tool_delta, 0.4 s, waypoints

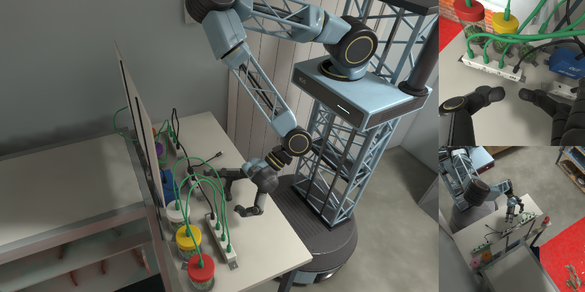R 50 764 576, -65 69 -33, -58 -17 79, 24, tips 0 -24 158, 30 125 157, 0 22 160, -30 125 157. Camera 1678, 1 67 74, 100 -1 0

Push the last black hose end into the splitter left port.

R462586480501442500501t500500500i500500500m500500500r500500499
